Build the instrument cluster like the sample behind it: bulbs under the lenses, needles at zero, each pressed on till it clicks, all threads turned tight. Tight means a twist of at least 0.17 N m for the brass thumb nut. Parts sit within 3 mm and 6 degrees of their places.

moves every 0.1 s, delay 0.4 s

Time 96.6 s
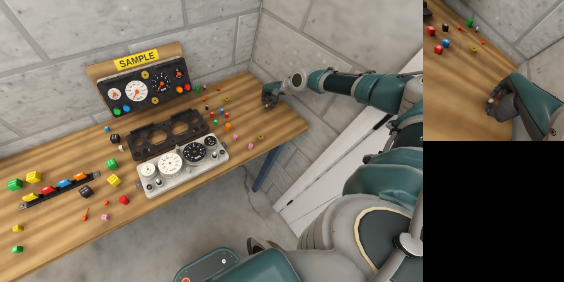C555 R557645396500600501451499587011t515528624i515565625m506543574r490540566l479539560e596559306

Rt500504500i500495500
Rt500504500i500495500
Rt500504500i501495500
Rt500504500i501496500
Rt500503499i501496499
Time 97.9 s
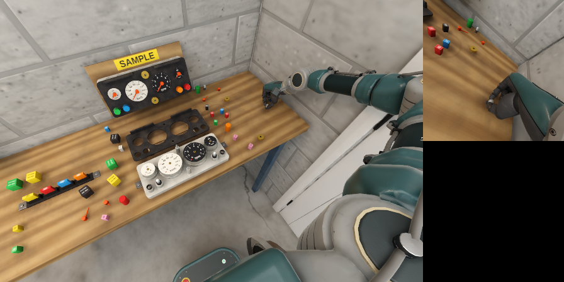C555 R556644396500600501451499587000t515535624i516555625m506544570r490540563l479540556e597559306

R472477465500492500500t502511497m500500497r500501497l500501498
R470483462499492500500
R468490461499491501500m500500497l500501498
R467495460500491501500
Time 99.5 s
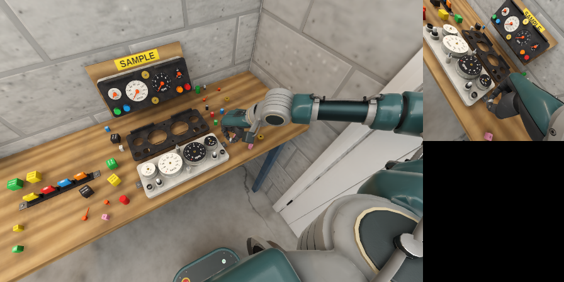C555 R511632338498600500417499555000t515536624i516555625m507545563r490544556l478541551e605557296

hold
hold
hold
hold
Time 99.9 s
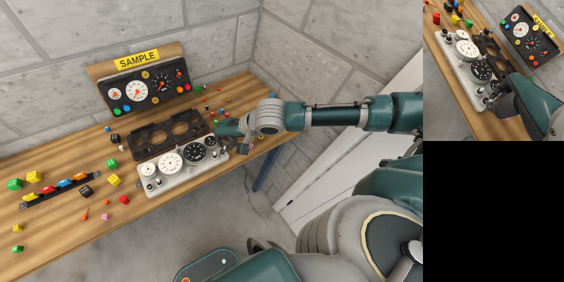C555 R508634335499600499415499553000t515536624i516555625m507545563r490544556l478541551e603557298

R499500500
R500501500
Rt503511497
hold
R499499498
hold
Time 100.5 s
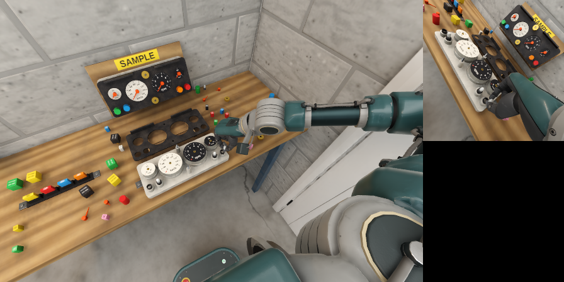C555 R508634335498600499415499553000t515536624i516555625m507545563r490544556l478541551e603557298

R498500498
R496501498
R495502498
R495503499
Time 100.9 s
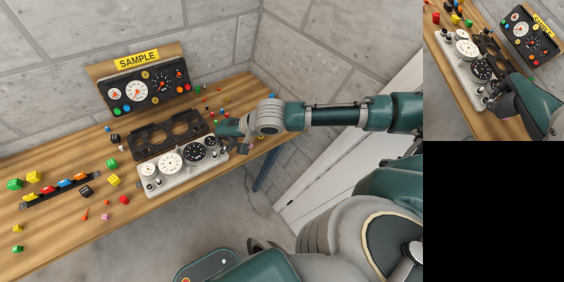C555 R508634335498600499415499553000t516536624i516555625m507545563r490544556l478541551e603557298

R496505499
R498506498
R499504498
R499502498
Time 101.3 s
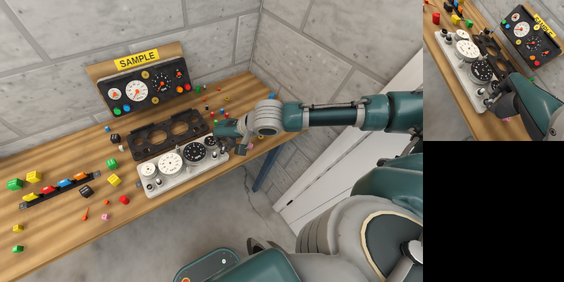C555 R507635335498600499415499553000t516536624i516555625m507545563r490544556l478541551e602557300

hold
hold
Rt501508497i501493498
Rt500503499i500498499
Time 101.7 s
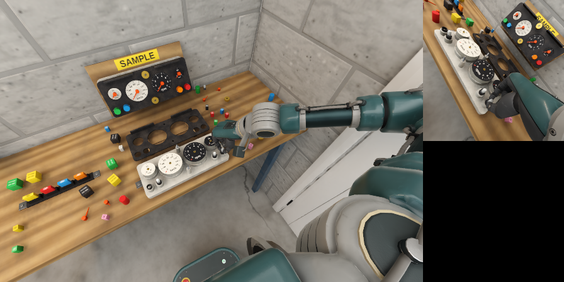C555 R506637335498600499415499553000t516536624i516555625m507545563r490544556l478541551e601558301

Rt500499500i500501500
Rt500499500
Rt501498500i500501500
Rt501498500i500502500
Rt500494500i499507500m500500502r500499501l500499501
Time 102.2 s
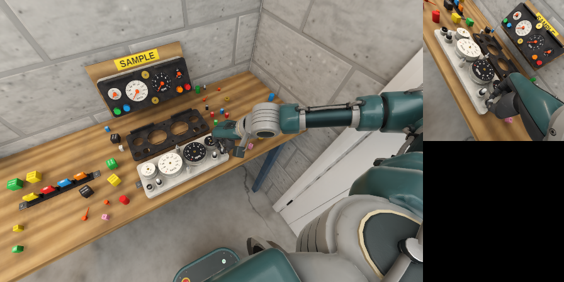C555 R506637335498600499415499553000t515535624i516556625m507545563r490544556l478541551e601558301

Rt499495500r500499502l501498503
Rt499497500i499505500m500499507r500498506l501498505
Rm500499504r500499504
Rm500499506r500497504
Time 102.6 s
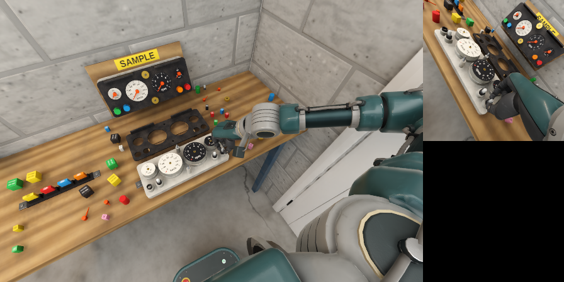C555 R506637335498600499415499553004t516533624i516558625m507545563r490543556l478541551e601558301

Rm500500505r500498504l500500502
Rm500500505
Rl500500502
Rr500501501l500500502
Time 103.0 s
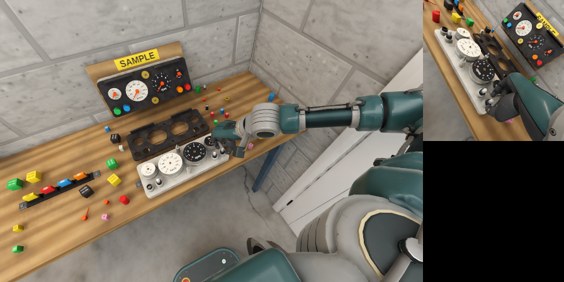C555 R506637335498600499415499553011t515528624i515565625m507544568r490541561l479539556e601558301

R499499499r500501501
R500494498
R501489497
R504487495
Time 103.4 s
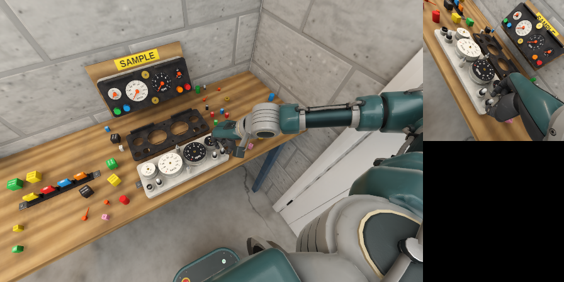C555 R506637335498600499415499553011t515528624i515565625m507543574r491540565l479539558e601558301

R508488493501500500500
R508493493
R506499494
R503503496
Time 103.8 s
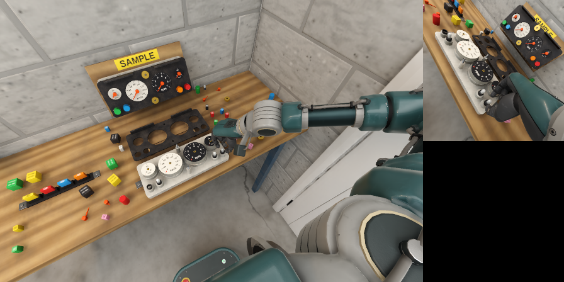C555 R507634334498600499415499553011t515528624i515565625m507543574r491540565l478539559e603557299

R501504498
R500505499
R501506498
R502509498
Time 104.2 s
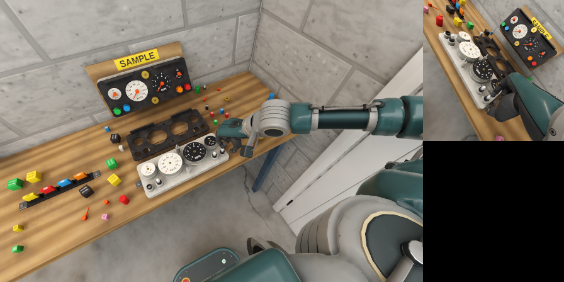C555 R510633332498600500415498553011t515528624i515565625m507543574r491540565l478539559e606557295

R504512498
R505514498
R505516498i500501501
hold
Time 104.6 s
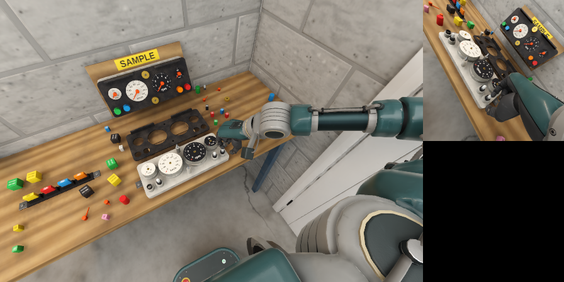C555 R510634333497600501415497553010t515528624i515564625m507543574r491540565l478539559e606557295

hold
R504512498
R502508499i500502501
R499501503497503497500
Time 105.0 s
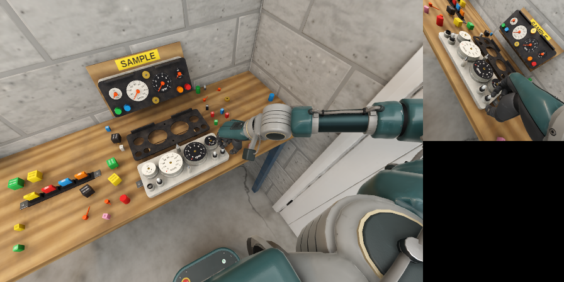C555 R510634334495600503415495552010t515528624i515565625m507543574r491540565l478539559e606557295

R497494509497505498500i500501501
R493489523496510500500
R490487534496514502500i500499500
R489491543495518504500i500499499
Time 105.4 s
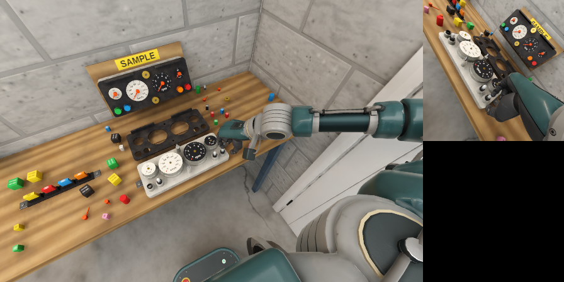C555 R510634333497600501416497554011t515528624i515566626m507543574r491540565l478539559e606557295

R489494548495520505500e481496525
R489496551496521505500
R490496551497521506500
R490498550496521506500
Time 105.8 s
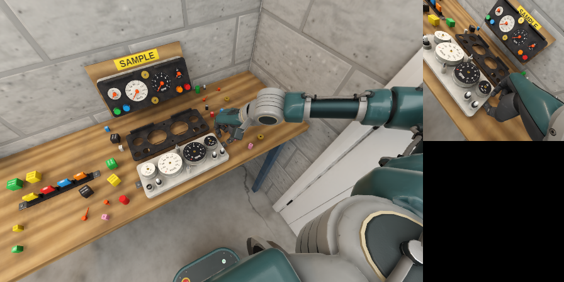C555 R507630347493600495428499570011t515528624i515566626m507543574r491540565l478539559e601557302

R490499549497522506500
R490500550498522507500
R490500550499521507500
R490500549499521507500e471504520
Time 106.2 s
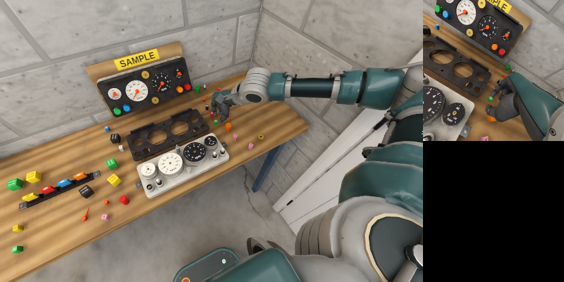C555 R502628369482598491453500588011t515528624i515565625m507543574r491540565l478539559e591556312

R490502549500521507500e469505519
R490504549501521507500e467509518
R490507548501521507500e463512517
R490510547502521507500
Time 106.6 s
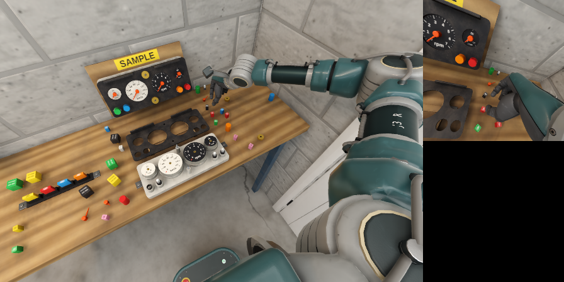C555 R497629391470595494484501599011t515528624i515566625m507543574r491540565l478539559e580558321

R490514544502520506500
R492518537502517505500
R494517528502513504500
R497513515502508502500
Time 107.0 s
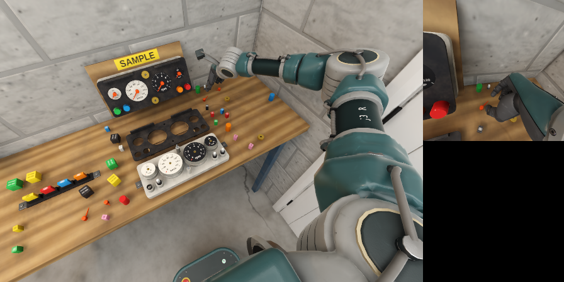C555 R492632414459591506515501599011t515528624i515566625m507543574r491540565l478539559e564563328

R499508505
R500504500
R500501498501500500500
hold
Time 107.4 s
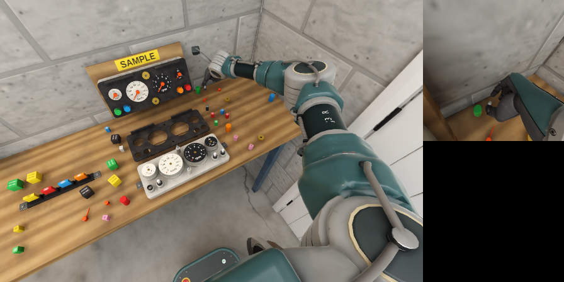C555 R489639427455588515534501594011t515528624i515566625m507543574r491540565l478539559e550571331

hold
R499499498
hold
R499500498
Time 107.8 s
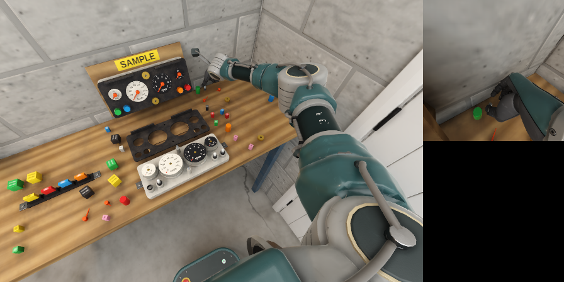C555 R489641427455588516535500594011t515528624i515566625m507543574r491540565l478539559e549572331

R500503497
R500506497
R500510497
R500511497
R500508498
R500504498
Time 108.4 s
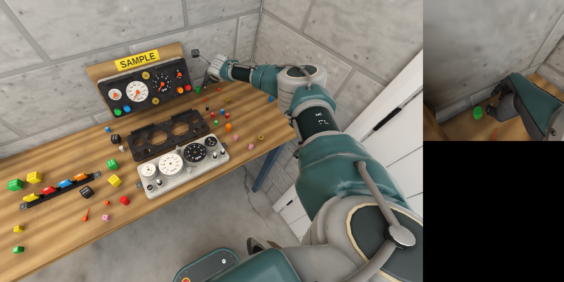C555 R489642427455588516535500594011t515528624i515566625m507543574r491540565l478539559e548572331

hold
hold
hold
hold
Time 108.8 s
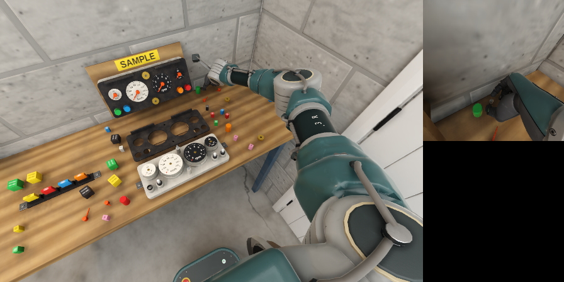C555 R489646427455588516535500594011t515528624i515566625m507543574r491540565l478539559e547575331

hold
hold
R499498497
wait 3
Rt500505500i500496500
R500499498
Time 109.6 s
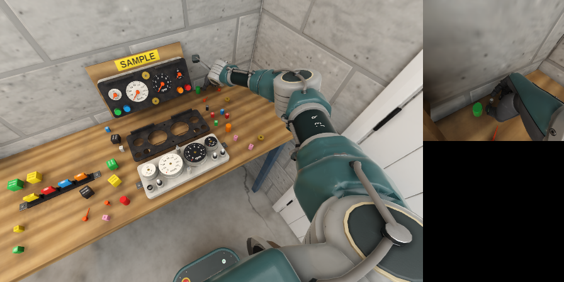C555 R489646427455588516535500594011t515528624i515566625m507543574r491540565l478539559e547575331

Ri500496500
Rt500504500i500496500
Rt500504500i501496500
Rt500504500i501495500
Rt500504500i501495500
Rt500502499i500498499
